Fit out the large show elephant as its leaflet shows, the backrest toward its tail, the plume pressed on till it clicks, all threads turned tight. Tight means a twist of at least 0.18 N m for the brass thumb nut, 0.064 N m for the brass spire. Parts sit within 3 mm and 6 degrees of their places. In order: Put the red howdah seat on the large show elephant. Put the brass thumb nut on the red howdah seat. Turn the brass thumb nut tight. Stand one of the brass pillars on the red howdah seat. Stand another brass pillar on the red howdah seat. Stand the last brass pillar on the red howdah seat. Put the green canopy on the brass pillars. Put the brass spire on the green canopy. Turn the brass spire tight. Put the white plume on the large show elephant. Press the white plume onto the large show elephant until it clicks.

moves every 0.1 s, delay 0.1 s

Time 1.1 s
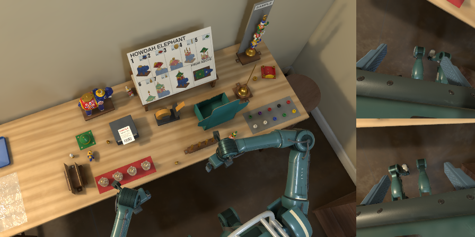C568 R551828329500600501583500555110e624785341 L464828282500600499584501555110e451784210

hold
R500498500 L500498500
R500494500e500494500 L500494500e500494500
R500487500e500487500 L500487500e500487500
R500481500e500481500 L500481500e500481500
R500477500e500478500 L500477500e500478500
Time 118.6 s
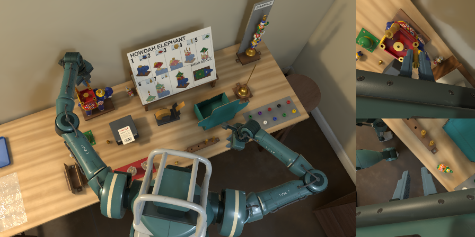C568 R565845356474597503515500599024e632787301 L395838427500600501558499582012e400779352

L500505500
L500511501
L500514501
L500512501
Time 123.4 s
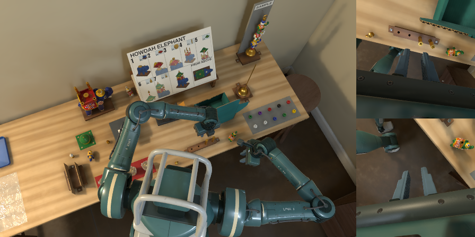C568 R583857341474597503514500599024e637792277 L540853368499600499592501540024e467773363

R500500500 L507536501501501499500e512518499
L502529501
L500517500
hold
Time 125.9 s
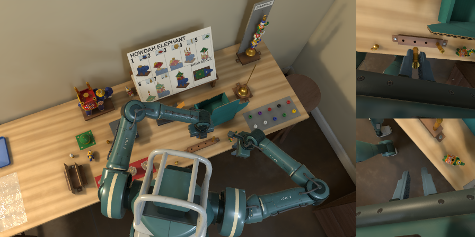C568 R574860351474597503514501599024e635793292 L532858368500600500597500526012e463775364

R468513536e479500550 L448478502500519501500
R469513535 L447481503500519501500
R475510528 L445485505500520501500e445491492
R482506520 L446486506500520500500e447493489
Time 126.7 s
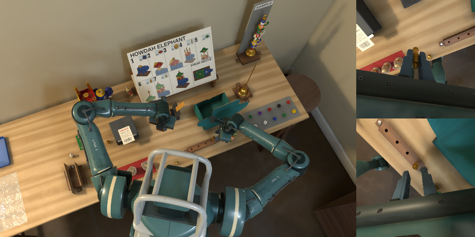C568 R555868372474597503514500599024e622794320 L486842372500600500595500468012e418767358

L448494510500519501500e456508476
L448495511500519501500e459508474
L448496513500519501500
L449496514500519500500
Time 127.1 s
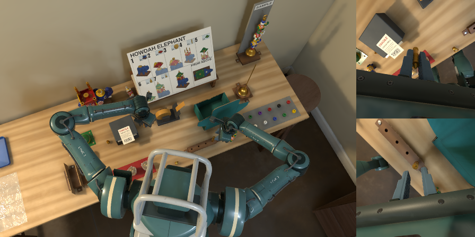C568 R556868372474597503514500599024e622795320 L465839376500600500583500444012e399770348

L449497514500520501500
L449497515500520501500
L450497516500520501500
L450498517500519500500e482508478
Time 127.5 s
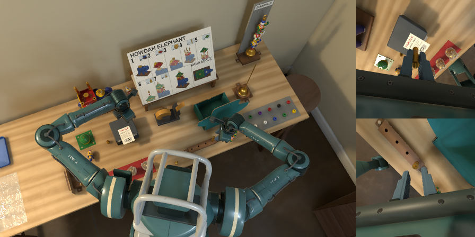C568 R556868372474597503514500599024e622795320 L444838382500600500564500423012e386776337

L450498518501519500500
L450498519501520501500
L451499519501520501500
L452499521500519501500
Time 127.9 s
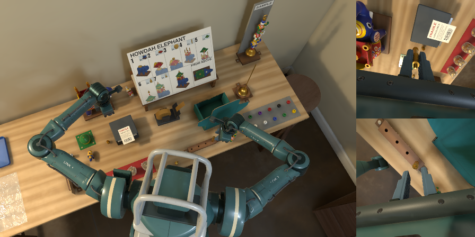C568 R556868372474597503514500599024e622794320 L423838390500600500540500408012e380779329

L452499522500519501500
L452499523501520500500e500500500
L452500523501520500500e502498503
L454499524501519501500
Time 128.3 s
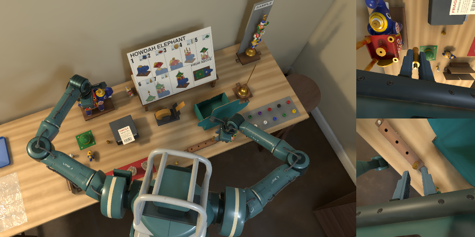C568 R556868372474597503514500599024e622794320 L402837399501600500513500401012e378781327

L463500521501516501500
L473500516501512501500
L485500509501507500500
hold
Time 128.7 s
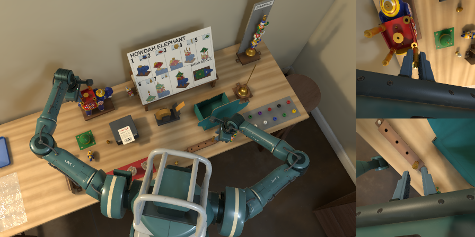C568 R556868372474597503514500599024e622794320 L388837406500600501492501400012e380781331

hold
L501499500500500501500
hold
hold
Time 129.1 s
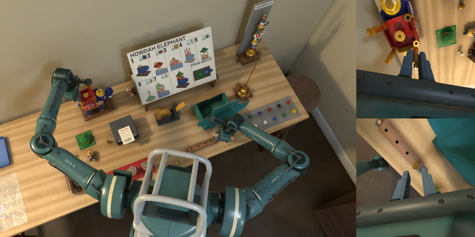C568 R556868372474597503514500599024e622794320 L388837406500600501491501400012e381781331

R497510500500499500500 L502506500
R494521501 L503512500
R493527501 L502515500
R493526502 L501513500
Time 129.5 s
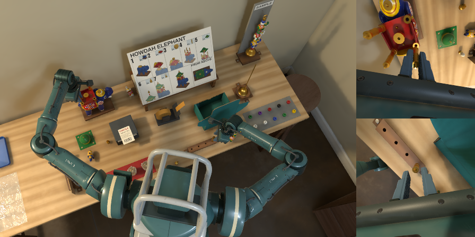C568 R554873372474597503513500599024e621796321 L388840406500600501491501400012e381782332

R494523501 L500511499
R495519501501500500483 L500509499
R497511500 L500506500
R498505500
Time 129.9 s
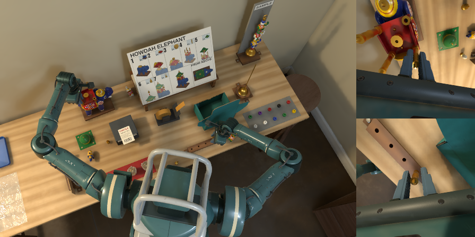C568 R552882372474597503512500599018e618801324 L388845406500600501491501400012e380783332

hold
hold
R500501500
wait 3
L500501500500500500512
hold
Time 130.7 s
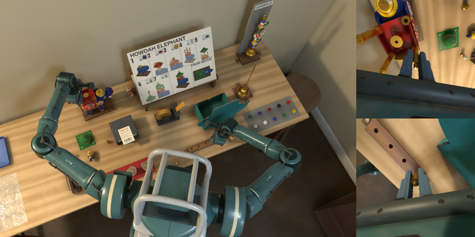C568 R551883372474597504512499599012e618802324 L388845406500600501491501400012e380783332

hold
hold
R501494499 L500492500
R502483498 L501480500
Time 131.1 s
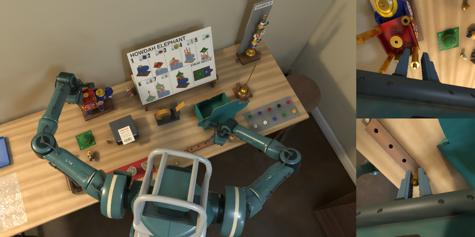C568 R551883372474597504512499599012e618802324 L388845406500600501491501400024e380783332

R507470494 L506470500500502501500e502488500
R515462486 L514467500500506503500
R521459480 L525471500501510506500
R524459477 L534479499501513508500
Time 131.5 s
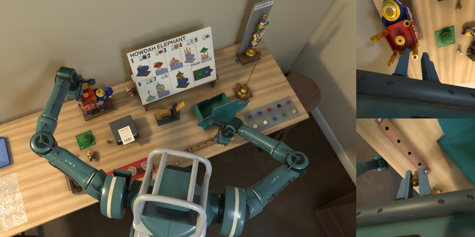C568 R556870369474597504513499599012e622797319 L392833406497600501486501401024e381780332

R523464479499501500500 L539486500502515509500
R518471483 L540492500503516509500
R511482489 L540496500503516509540e510489510
R505492495 L541498501503516509540
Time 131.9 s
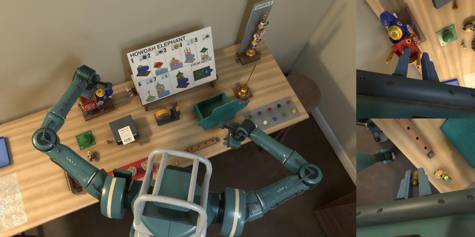C568 R564856361474597504514500599012e630791306 L408828406485599507464501407024e384776335

L541499501504516509540
L542501501505516508540
L542502501505516507532
L542503502505516507500e518491515
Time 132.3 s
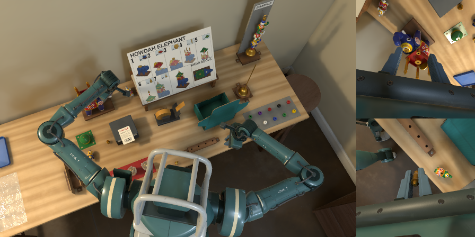C568 R565855360474597504514500599012e631791304 L426827407475595518444501417057e389772340

L542503502506516507500e519491515
L542502502507516507500e520491515
L543503501507516506500e521493515
L543504501507516506500e522494515
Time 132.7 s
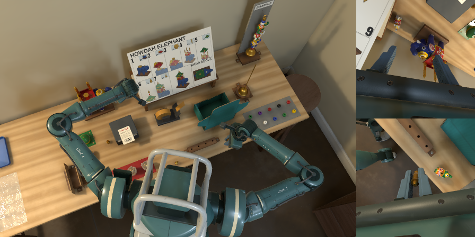C568 R565855360474597504514500599012e631791304 L443828407471590532426500433075e397769346

L543504502508517506500e524495515
L543503502508517505500
L543503501508516504500
L544503502509516504500
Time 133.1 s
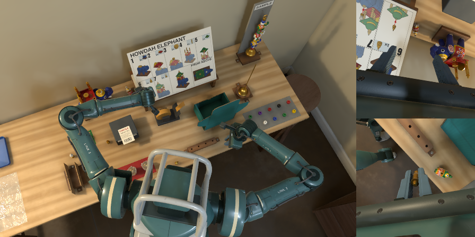C568 R565855360474597504514500599012e631791304 L461830408474583549412500453075e407766353

L545503502509516503500
L545503501509516503500
L545503501509516502500e528498510
L545503502510516502500
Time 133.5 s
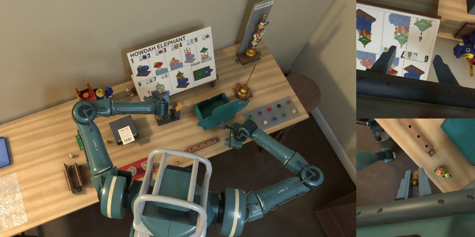C568 R565855360474597504514500599012e631791304 L480831409483575564403500474075e418766358

L546502501510517501500
L545501501510516501500
L545500501510516500500
L546500501510516500500
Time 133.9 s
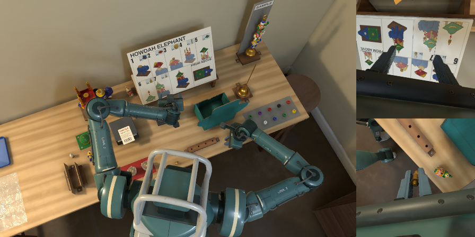C568 R565855360474597504514500599012e631791304 L499832410498565576400500497075e430767362

L543500500509515499500
L535499499507513499500
L523498500505509499500
L511499500
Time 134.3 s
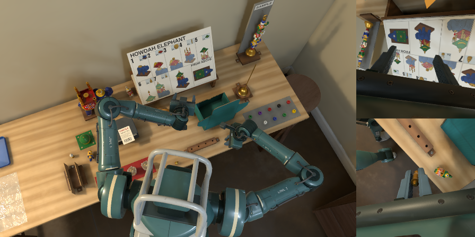C568 R565855360474597504514500599012e631791304 L515832409515556582402500517075e439769364

hold
hold
hold
B499502503
B498508510
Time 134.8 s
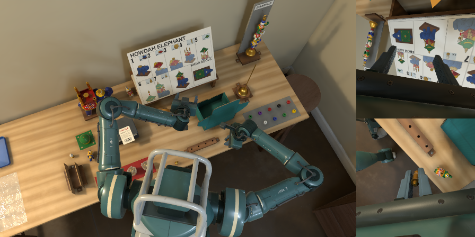C568 R565855360474597504514500599012e631791304 L517832410516554582402500519075e440770365

B495517519
B493525527
B491529533
B491530535
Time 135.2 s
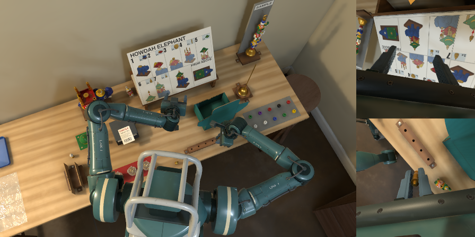C568 R551855363474597502508500600012e623791310 L501832409511554583401500513075e430770361

B492527532
B494522526
B496515517
L501500500 B498507508
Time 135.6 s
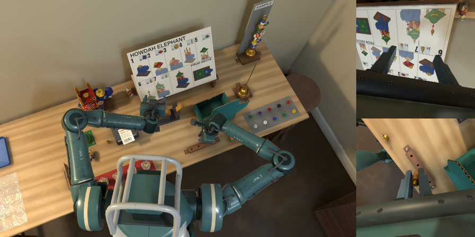C568 R532855365474597500499500600012e607791319 L477832407504554584400501505075e410770352

B499506506
B499511513
B498521523
B497528530
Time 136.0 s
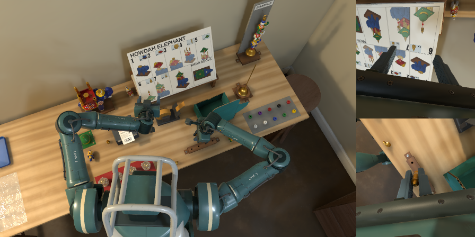C568 R526855366474596499496500600012e601791322 L470832406501554584400500501075e404770349

B496531534
B496530533
B496527529
B497521523
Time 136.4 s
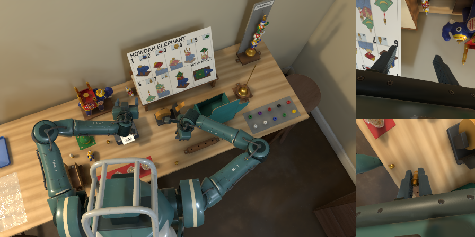C568 R506855368474597497488500599012e584791331 L446832403494554584400501493075e384770340

B498513514
B500506507
B501507507
B501513515
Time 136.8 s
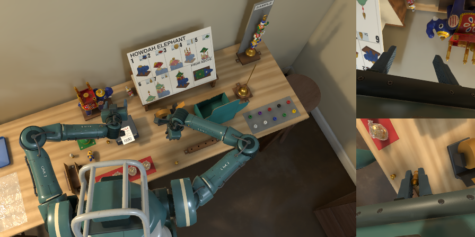C568 R494855368475597496483500599012e574791335 L433831400491554583401501488075e374770334

B501522525
B501529531
B501532533
B501530532
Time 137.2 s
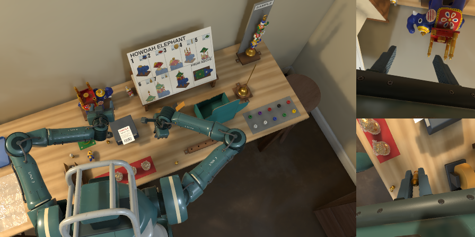C568 R480855369475597494477500597012e562791341 L417832397485554583402500482075e362770328

B500526528
B500519521
B500510511
B501505506
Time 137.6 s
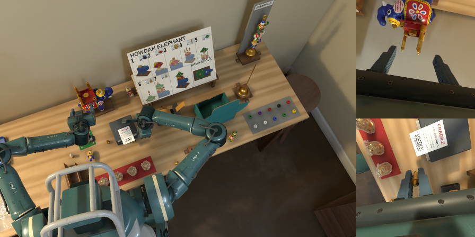C568 R459855368476597492469500595012e544791347 L394832391478554581403501474075e346770318

R501500500500500501500 B502508509
R500500500 B504516518
B505525527
B506530533
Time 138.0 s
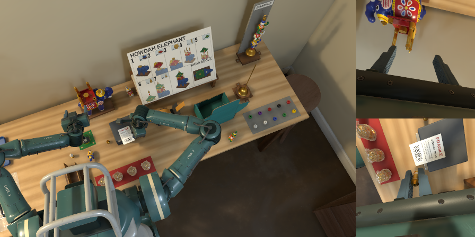C568 R451855368475596491465500594012e538791349 L385831389475554580405500470075e341770314

B506532534
B505530532
B504525526
B503517519
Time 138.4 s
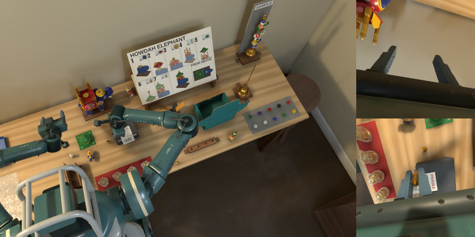C568 R427855367476597489457500590012e516791356 L360832381468554577408501461075e323770303

B502508509
hold
hold
hold
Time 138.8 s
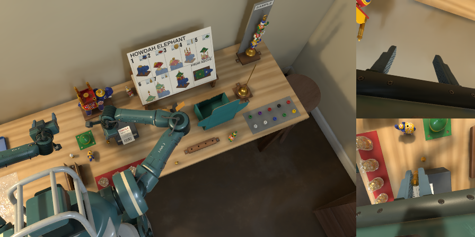C568 R421855366477597488454500589012e507791358 L354832379466554577409501459075e317770298

hold
hold
hold
R496493510
R491486521
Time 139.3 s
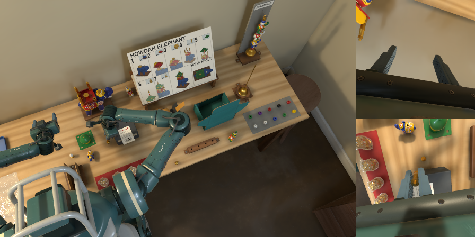C568 R422855366476596488454500589012e508791358 L354832379466554577409500459075e317770298

R485479532500501500500
R482475538
R481473543
R481475544
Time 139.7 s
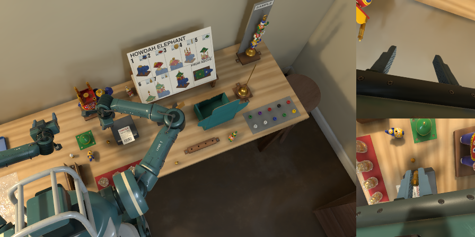C568 R416848378477597488455500589012e501789362 L354832379466554577409500459075e317770298

R480478545500501501500
R479481546
R479487547501502500500
R480493545
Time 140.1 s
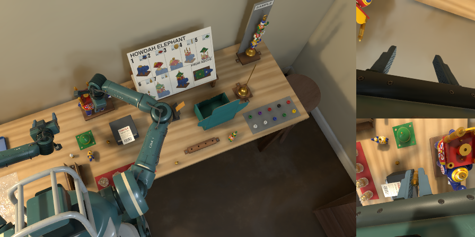C568 R408838397476596488456500590012e487786367 L354832379466554577409500459075e317770298

R483501537501501500500
R488505527
R494505515
hold
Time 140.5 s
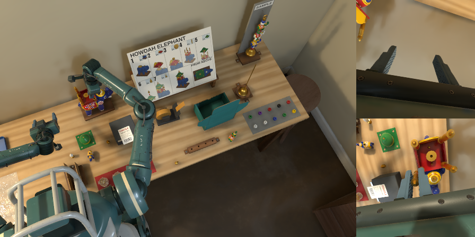C568 R401837412476597489457500590012e472786370 L354832379466554577409500459075e317770298

hold
hold
hold
hold
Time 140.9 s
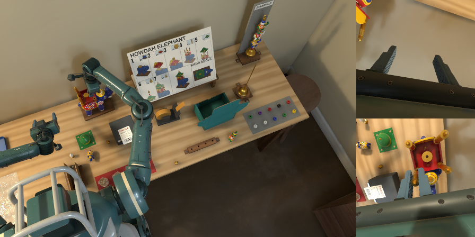C568 R401838414476597490457499590012e471787370 L354832379466554577409500459075e317770298

R500500501
hold
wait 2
R501506500
R501512500
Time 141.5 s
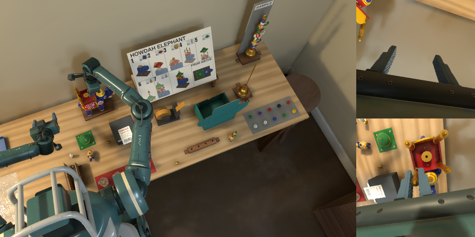C568 R401838414476597490457499590012e470787370 L354832379466554577409500459075e317770298

R502515500
R501513500
R500512500
R500510500
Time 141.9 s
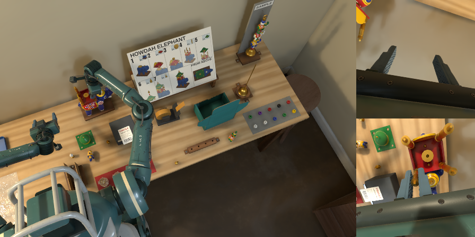C568 R401844414476597490457499590012e471789370 L354832379466554577409500459075e317770298

R500506500
hold
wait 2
R501500500500500500512
hold
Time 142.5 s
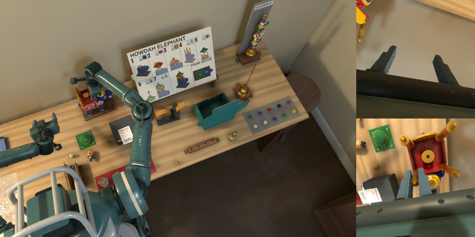C568 R401846414476597490457499590012e471790370 L354832379466554577409501459075e317770298

hold
R499500500
R500494501e500493499 L497500495500501500500
R503482501 L493499485501502501500
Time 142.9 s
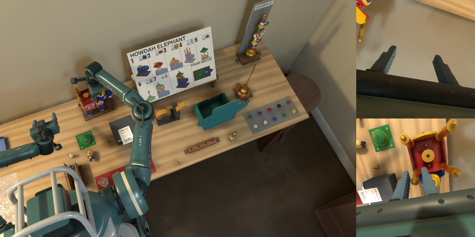C568 R401846414476597490457499590024e471790370 L354832379466554577409500459075e317770298

R504466500 L486499473502504501500
R504455496500498500500 L482499463503505501500
R504455491500495499500 L479499459504506501500
R506462485501492498500 L478499458504506502500
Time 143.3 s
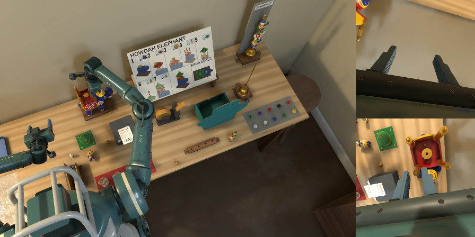C568 R403834414476597490457499590024e472784369 L349831369469552580407500464075e309769290

R507476480501490497500 L481499463503505502500
R508490476502487497500 L486499471502504501500
R506505473502485497540 L492500483
R505517471502484497540 L496500492501501500500
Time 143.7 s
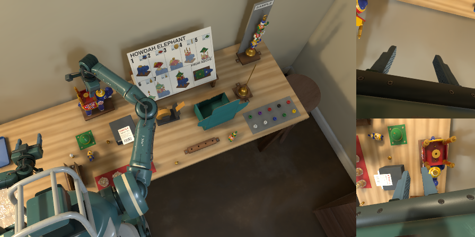C568 R405823406481598489444499583024e476779368 L342831353475548584404500471075e298770274

R502527471502483497540
R499532473503483497535
R495535474503482497500 L500501501
R493538475503482497500
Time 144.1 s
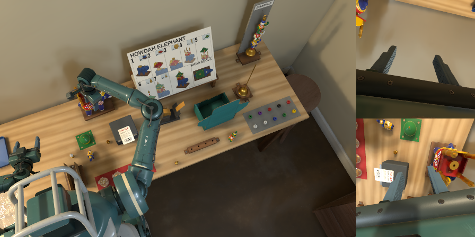C568 R406831395487599489428499569048e481782368 L341830351476547585404501472075e296770271

R490541476503483497500
R487542478503483498500
R483542479504483498500
R480542480504483498500
